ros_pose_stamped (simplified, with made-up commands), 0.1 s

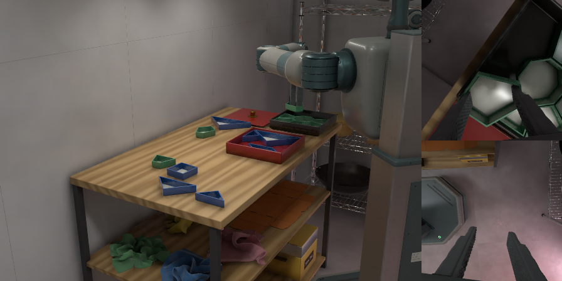R 421 -320 227, 0 1 -100, 55 -84 0, 52. L 753 17 75, 0 0 -100, -100 0 0, 67. Base. Camera -1235 878 637, 92 -21 -33, -22 -97 -1
right_pose: {position: {x: 0.4209, y: -0.3201, z: 0.2272}, orientation: {x: -0.958, y: -0.286, z: -0.001, w: 0.002}}
right_gripper: {position: 0.0522}
left_pose: {position: {x: 0.7527, y: 0.0172, z: 0.0753}, orientation: {x: 0.707, y: -0.708, z: 0.002, w: 0.001}}
left_gripper: {position: 0.0672}
base: {forward: 0.0000, left: 0.0000, turn_left: 0.000}

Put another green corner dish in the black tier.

right_pose: {position: {x: 0.4208, y: -0.3200, z: 0.2272}, orientation: {x: -0.958, y: -0.286, z: -0.001, w: 0.002}}
left_pose: {position: {x: 0.7498, y: 0.0161, z: 0.0665}, orientation: {x: 0.704, y: -0.711, z: -0.005, w: 0.000}}
left_gripper: {position: 0.0746}
